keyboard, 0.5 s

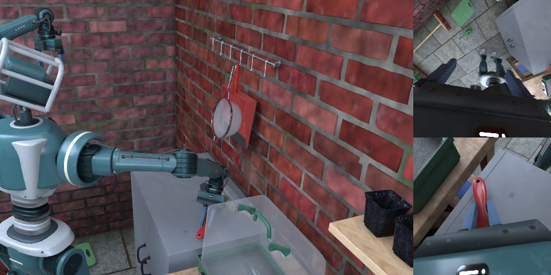R 23 899 1190, -22 79 -57, -93 0 36, 23. L -651 384 1566, 0 100 0, 92 0 -40, 110. Camera 1844, 1 41 91, 100 -3 0

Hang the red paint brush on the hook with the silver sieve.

R> a9 r96 w25 i9 q14 l2 x23
